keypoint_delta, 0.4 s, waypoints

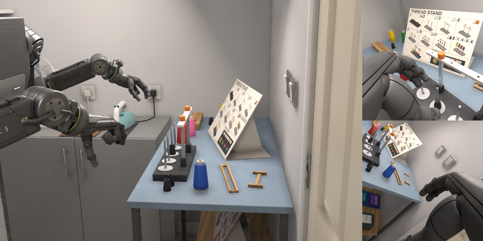R -171 291 863, 21 94 27, 57 -34 75, 68, tips 12 -1 105, 20 80 105, 5 80 105, -8 34 55, -18 33 50. L -156 311 1553, 51 82 -26, -51 4 -86, 41, tips 12 -12 105, 20 -66 106, 5 -66 105, -8 -34 55, -18 -33 50. Base. Camera 1449, -1 25 97, 100 3 0

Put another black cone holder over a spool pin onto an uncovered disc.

R509503497495501496501499503t500500500i500500500m500501500r500500499l501500500 L509501497498501500498501500t500500500i500500500m500500500r500500500l500500499 B501514500
